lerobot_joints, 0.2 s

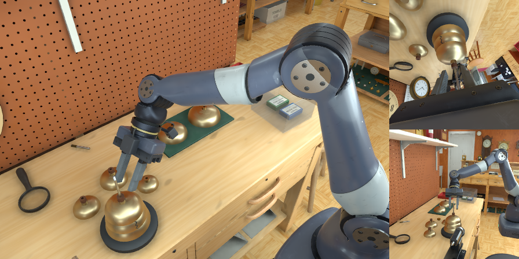R joints -25 36 74 43 69 -97, 470 350 163, -17 62 -77, -96 -28 -1, 34. Torso joints 411. Base. Camera 29 487 715, 58 -46 -67, -63 -77 -2
{"j1.pos": -25.2, "j2.pos": 36.0, "j3.pos": 74.1, "j4.pos": 42.8, "j5.pos": 68.6, "j6.pos": -97.2, "grip.pos": 31, "t1.pos": 411.3, "forward.pos": 0.0, "left.pos": 0.0, "turn_left.pos": 0.0}

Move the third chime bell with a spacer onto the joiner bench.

{"j1.pos": -26.0, "j2.pos": 36.7, "j3.pos": 74.4, "j4.pos": 43.1, "j5.pos": 67.3, "j6.pos": -97.3, "grip.pos": 31, "t1.pos": 411.3, "forward.pos": 0.0, "left.pos": 0.0, "turn_left.pos": 0.0}
